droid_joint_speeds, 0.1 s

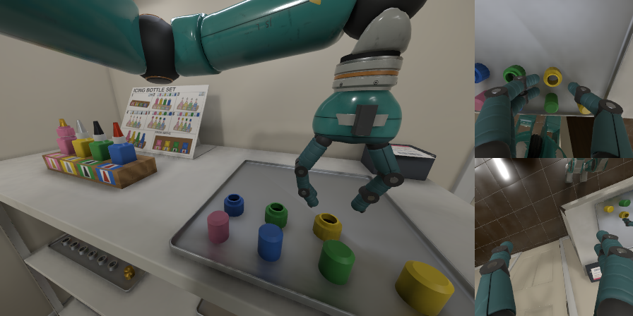R joints -16 141 45 87 -44 97 117, 398 -316 367, 1 0 -100, 0 100 0, 126, tips 0 -75 146, 12 74 147, -12 74 147. L joints 83 43 -64 105 -97 94 6, 429 72 70, 0 -1 -100, 31 -95 1, 44, tips 0 31 145, 12 -30 146, -12 -30 146. Torso joints 473. Base. Head 39 20. Camera 180 59 206, 73 59 -34, 63 -78 0

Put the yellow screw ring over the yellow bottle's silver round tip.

[0.00, 0.01, 0.00, 0.00, 0.00, 0.00, 0.00, 0.00, 0.000, 0.000, 0.000, 0.000, 0.000, 0.000, 0.000, 0.000, 0.000, -0.19, -0.04, -0.13, 0.01, -0.22, -0.17, 0.00, 0.65, 0.000, 0.000, 0.000, 0.000, 0.000, 0.000, 0.000, 0.000, 0.000, 0.000, 0.000, 0.000, 0.00, 0.00, 0.00]
